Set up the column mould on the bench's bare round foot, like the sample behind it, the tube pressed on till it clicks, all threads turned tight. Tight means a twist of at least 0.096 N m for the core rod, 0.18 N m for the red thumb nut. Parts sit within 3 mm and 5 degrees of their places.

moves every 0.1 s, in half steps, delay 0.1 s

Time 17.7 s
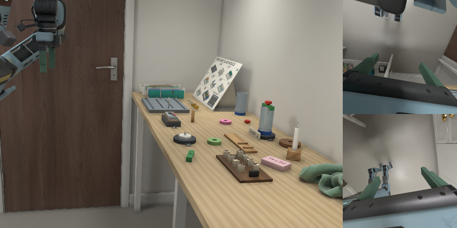C513 R404544426499600501508501400110e341511387 L393543572500600500491500600110e374515641

hold
R500494500e509506492 L500494500e520512497
R498480499e520510483 L498480499e548528488
R498464499501500498500e523500482 L498464499501500498500e559524481
R500452500e519482487 L500452500e535494483
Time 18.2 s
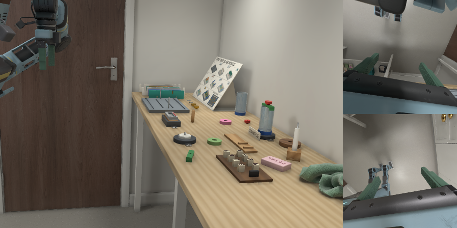C513 R403541426500600501508501400110e343512385 L393540571500600500491500600110e379518640

R498442499e515466493 L499442502e507464490
R497448500e510460497 L499448502500500500500e495454496
R499456502e504460498 L498456499e491456498
R503464500e504462498 L501464498e493462500
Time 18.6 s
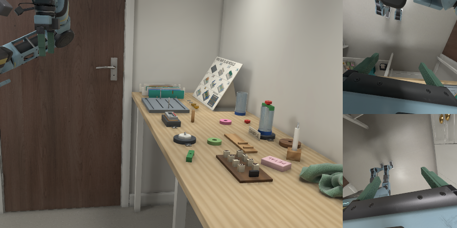C513 R403529426500600501508501400110e346506383 L392528572501600500491500600110e383513638

R503476500499500502500e506468495 L503476500e492468504
R504492501e506484495 L504492501499500502500e494484505
hold
L502504501
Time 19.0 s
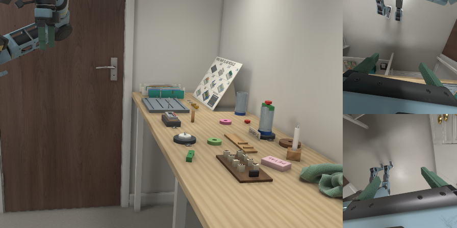C513 R404526426499600500508500400110e347500382 L393525572500600499491501600110e381506638

hold
R498498499
hold
B504502497
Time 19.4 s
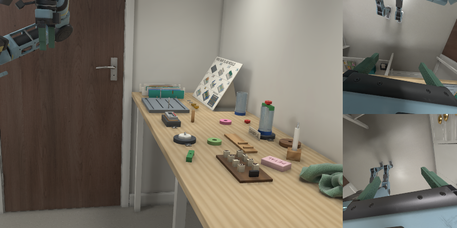C513 R404525426500600500508500400110e347500382 L393525572500600499491501600110e381506638

B511506493
B520509488
B527513483
B534516479
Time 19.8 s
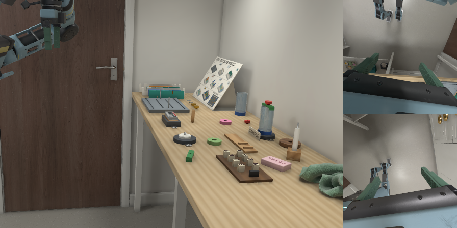C513 R406525427500600501506501400110e348500384 L399524573500600499493501600110e388506640

B541519475
B547521471
B551523467
B555525465
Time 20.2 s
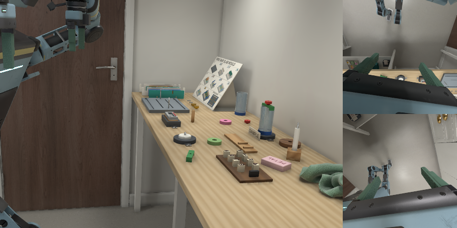C513 R417525430500600501498501400110e355500392 L421524576500600499501501600110e413506643

B560527463
B563528461
B564529460
B564529460
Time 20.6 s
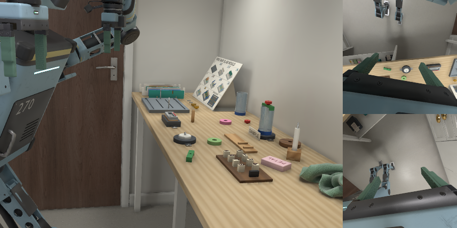C513 R434525433500600501485500401110e368500404 L457525577500600499514501599110e461506645

B564529460
B563528460
B562527461
B559526464
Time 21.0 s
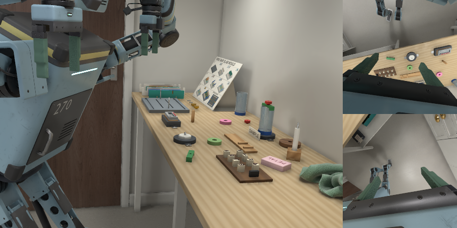C513 R450525434500600500473500404110e381500413 L490525574500600499526501597110e502506641

B555525466
B549523469
B544520472
B538517476
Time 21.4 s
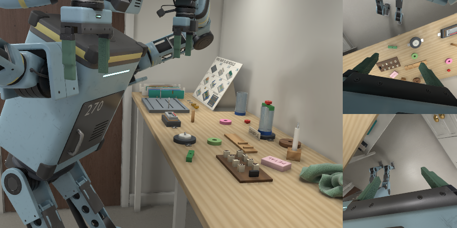C513 R462525433500600501464500407110e392500418 L516525569500600499535501594110e534506634

B531515480
B525512484
B517508489
B509504494
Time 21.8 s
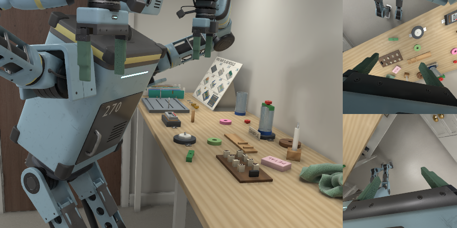C513 R469525432500600501460500409110e397500421 L529525565499600499540501592110e548506630

hold
hold
hold
hold
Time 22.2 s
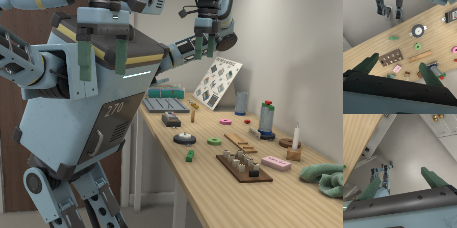C513 R468525432500600501459500409110e398500421 L529524564500600499540501592110e551506629

hold
hold
hold
L523508499500484500460e491494518
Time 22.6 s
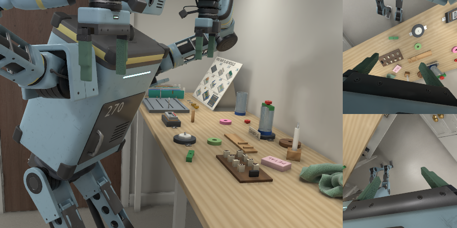C513 R469525432500600501459500409110e398500421 L530525564500600499540501592110e552506629

L552518501500470500460e484490535
L573526502500464500460e480488540
L588530502500464500460e486496532
L599534501500464500468e497510518
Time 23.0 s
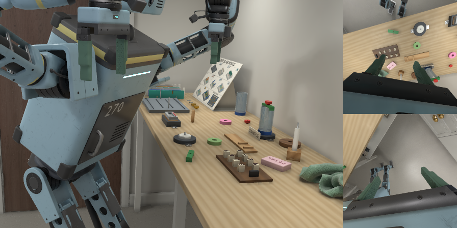C513 R469525432500600501459500409110e398499421 L544530565500600500516500599061e548505636

L604536500498464499500e498508513
L606538501498464499500e501508506
L603534501498464499500e508514496
L603536501501464498500e513518485
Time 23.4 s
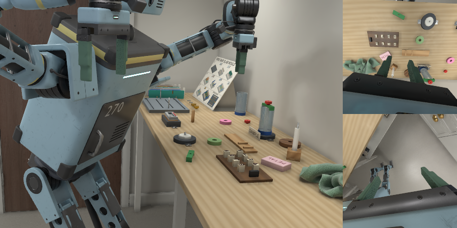C513 R469525432500600501459500409110e398500421 L564537565499600499493501600044e548506637

L603538499501464498500e515518479
L604538500500464500500e517518473
L604538500498464499500e517516470
L603540499500464497500e518516461
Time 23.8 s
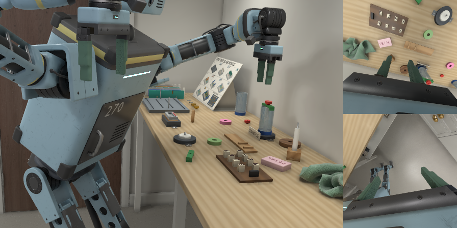C513 R469525432500600500459500409110e398500421 L589546566499600500463500593044e552511631

L603540499501464498500e517512453
L600546499500464500500
L596550498498464499500
L578556498500464497500
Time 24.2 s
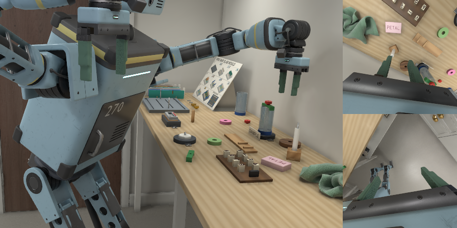C513 R469525432500600501459500409110e398499421 L607554567499600500442500582044e555513623

L558556498500466497500
L532548496500476500500
L511536495500486500500
L501520498
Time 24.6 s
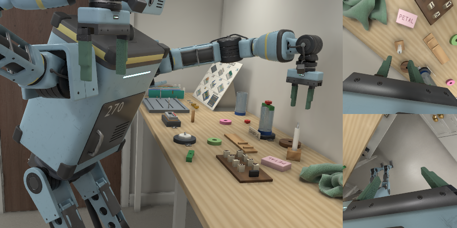C513 R469525432500600501459500409110e398500421 L618565567499600500427500568044e558519615

L500512500
hold
L498502499
hold
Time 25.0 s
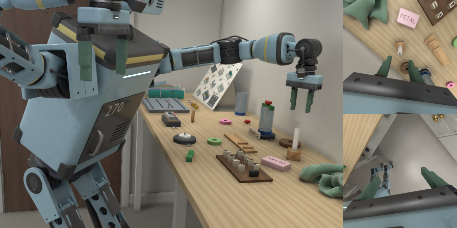C513 R469525432500600501459500409110e398500421 L618567567500600500426500567044e559520615

L500500500500498500500
hold
L500500500500500500500
hold
hold
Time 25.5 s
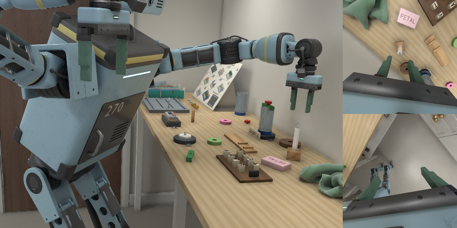C513 R469525432500600501459500409110e398500421 L618567567500600500425500567044e559520615

L500524500
L500548500
L502566501
L503568500
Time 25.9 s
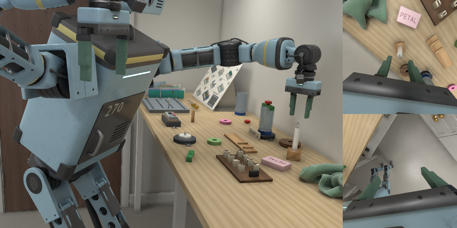C513 R469525432500600501459500409110e398500421 L618574567500600500425500566044e559522616

L500568500
L500564500
L500552500
L500536500
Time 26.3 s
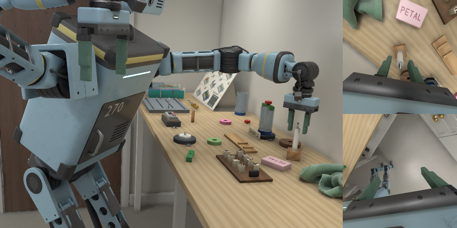C513 R469525432500600501459500409110e398500421 L618588567500600500425500567044e560529617

L500518500
L500506500
hold
L500498500500500500469
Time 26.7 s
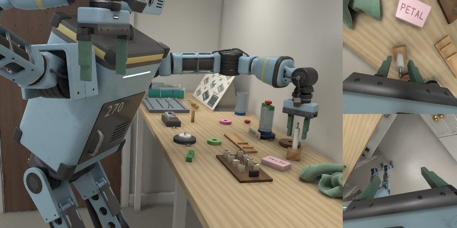C513 R469525432500600501459500409110e398500421 L618592567500600500425500567044e560531617

hold
hold
hold
hold
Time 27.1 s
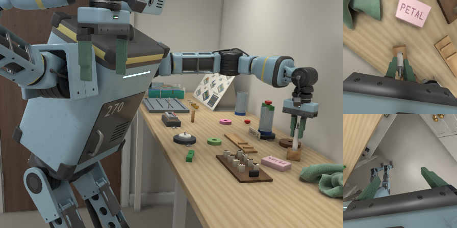C513 R469525432500600501459500409110e398500421 L618592567500600500425500567017e560531617

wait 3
L500476500
L498452499500498500500
L482432494500488500500
L461430489500478500500e493460520
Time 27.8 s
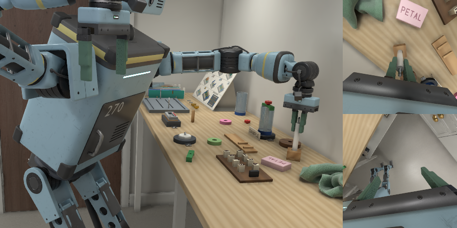C513 R469525432500600501459500409110e398500421 L618585567500600500424500565017e560529617

L437442481500472500500e490458527
L417460474500468500500
L408468470500466500500
L402486471500466503500
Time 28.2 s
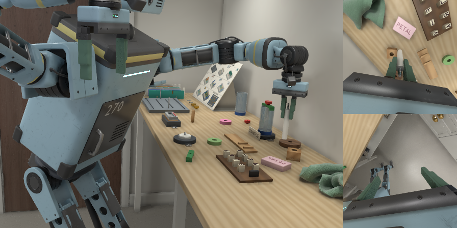C513 R469525432500600501459500409110e398499421 L600573561501600500410501544017e557520625

L402486468499466502500
L401490469499466502500
L402490468499466502500
L402492468500466503500
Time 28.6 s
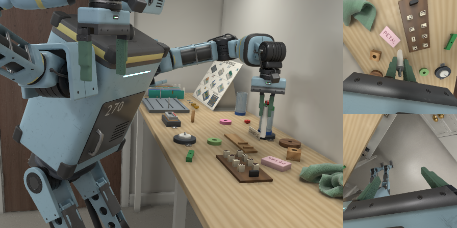C513 R469525432500600501459500409110e398499421 L582571555501600500403501524017e556518628

L402494468500466503500e497476488
L402494468500466500500
L401494469500466500500
L402494468500466500500
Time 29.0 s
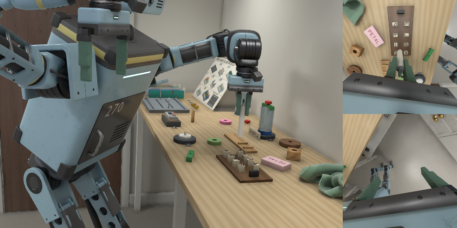C513 R469525432500600501459500409110e398500421 L561569548501600500400501498017e555514625

L410498471499466502500
L419502472499466502500
L437510478499472502500
L456514485500482500500
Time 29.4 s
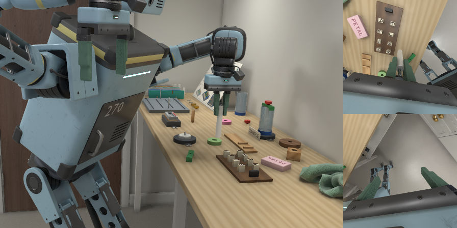C513 R469525432500600501459500409110e398499421 L542569541500600500403500474017e555510618

L478510493
hold
hold
L500500500
L500500500500498500500
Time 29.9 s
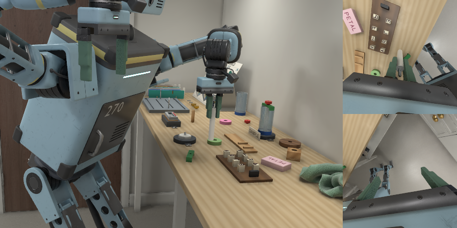C513 R469525432500600501459500409110e398500421 L538571540500600500405500469017e556509615

B497503500
B493508500
B488514500
B483519500
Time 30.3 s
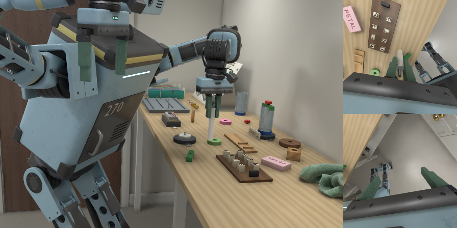C513 R468525434500600501459501409110e397500423 L537571542500600500405500468017e555509617

B478524499
B474528499
B472532499
B470534500
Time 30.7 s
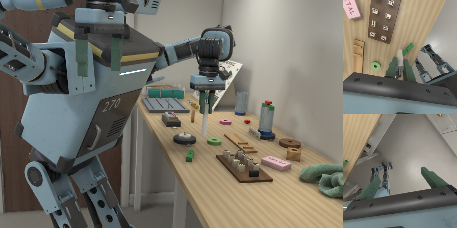C513 R462525451500600501459501409110e391500440 L532571559500600500405500469017e550509634

B468535500
B467536499
B468536499
B469535499
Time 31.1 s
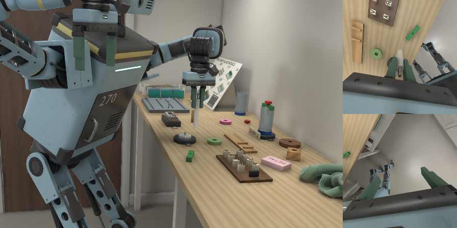C513 R456525468500600501459501409110e386500455 L526571576500600500405500469017e545509648

B471532500
B474529500
B478525500
B482521499
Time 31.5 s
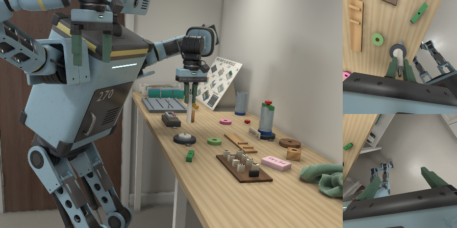C513 R450525487500600500459500409110e380500477 L520571595501600500405500469017e538509670

B486516499
B490511500
hold
hold
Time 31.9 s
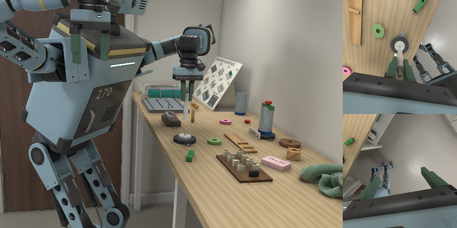C513 R448525494500600500458500409110e378500483 L518571602500600499405500469017e536509676

L501500496
hold
hold
hold
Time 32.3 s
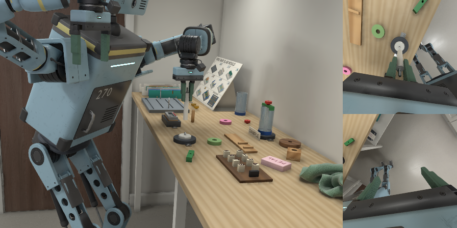C513 R449525493500600501458500409110e378500483 L518571601500600500405500469017e536509676

hold
hold
hold
hold
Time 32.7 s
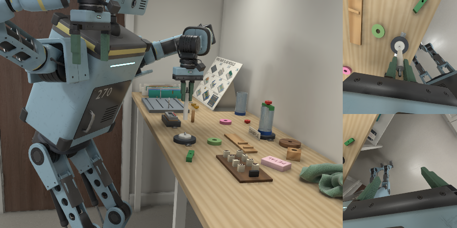C513 R448525493500600501458500409110e378500483 L518571601500600500405500469017e536509676

L503514500
L504530498
L504542498
L503542500
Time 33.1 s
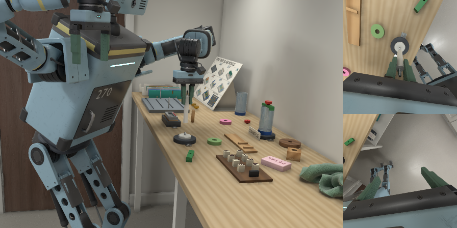C513 R448525493500600501458500409110e378500483 L519575601500600500405500469017e537511675

L500536500
L500526500
L500514500
hold
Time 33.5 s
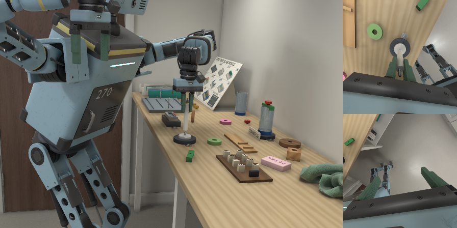C513 R448525493500600501458500409110e378500483 L519582601500600500405500469017e538515675

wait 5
L500500500
L500504500
L500508500
L499510502
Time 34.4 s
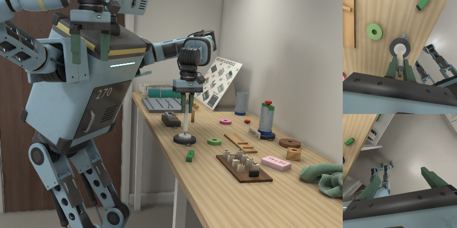C513 R448525493500600501458500409110e378500483 L519583601500600500405500469017e538515675

L499510502
L500510500
L500512500
L500500500
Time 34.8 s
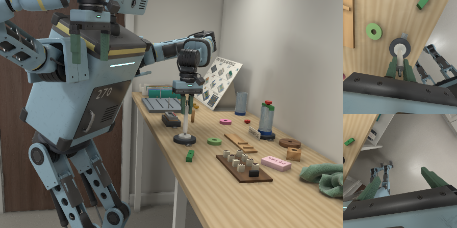C513 R448525493500600501458500409110e378499483 L519584601501600500405501469017e539516674

hold
hold
hold
hold
hold
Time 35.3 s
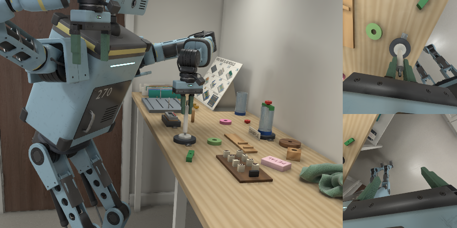C513 R448525493500600501458500409110e378500483 L519584601500600500405500469017e539516675

L501498498
L501496498
hold
L498504499
L500510500
